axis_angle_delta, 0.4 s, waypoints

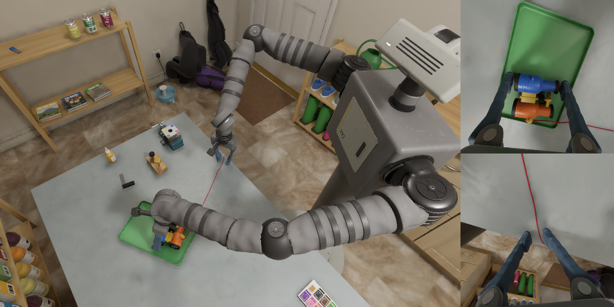R 489 -194 23, 0 0 -100, 89 -47 0, 26. L 740 113 27, 22 -8 -97, -34 -94 0, 107. Camera 550 498 1003, -8 -59 -80, -99 10 2

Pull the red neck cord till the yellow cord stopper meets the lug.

right position: -0.2 0.0 5.4
left position: -1.5 0.8 6.0; rotation: 0.15 -0.95 -0.28 0.2
